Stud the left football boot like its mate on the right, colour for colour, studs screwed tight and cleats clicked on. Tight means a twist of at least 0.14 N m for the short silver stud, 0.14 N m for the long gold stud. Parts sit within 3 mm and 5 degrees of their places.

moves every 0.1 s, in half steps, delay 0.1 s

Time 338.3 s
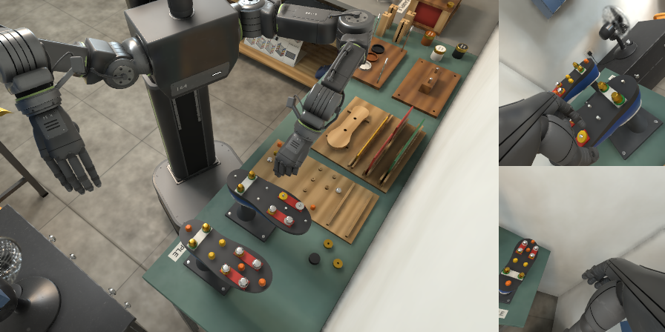C556 R429635339500600500553500415081t513490603i518589604m503590605r489590602l476588586e362620402 L526695379500600499567501574017t512481605i513440606m506463562r492466555l482467550e574653463

L489560613503542500500
L490582599501544502500
L492598592501544502500
L492608592501544502500
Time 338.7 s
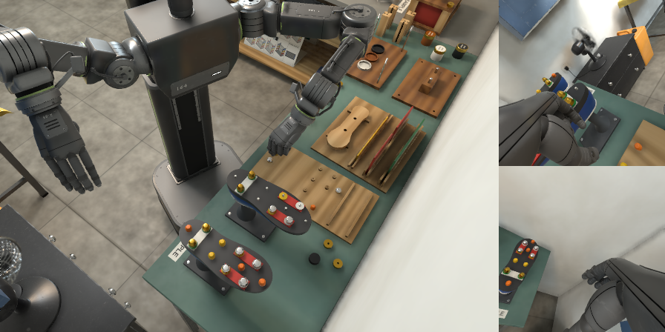C556 R429635339500600500553500415081t513490603i518589604m503590605r489590602l476588586e362620402 L524703399500600499582500557017t512481605i513440606m506463562r492466555l482467550e579658476

L491608587501544502500e506548537
L492594576503544500500
L493578559502540499500
L495564546500530500500
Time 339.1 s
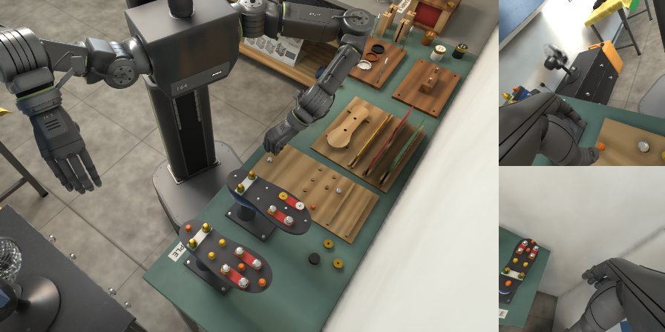C556 R429635339500600500553500415081t513490603i518589604m503590605r489590602l476588586e362620402 L523721413500600499594501534017t512481605i513440606m506463562r492466555l482467550e580667483

L496558538500518500500
L496558532
L496560530
L497558521
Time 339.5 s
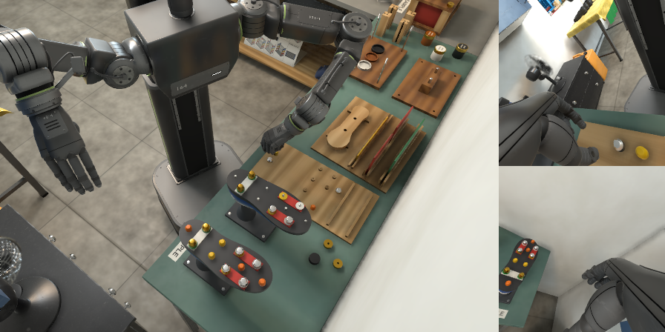C556 R429635339500600500553500415081t513490603i518589604m503590605r489590602l476588586e362620402 L522731419500600500598500521017t512481605i513440606m506463562r492466555l482467550e580671485

L499550514
L499532508
hold
hold
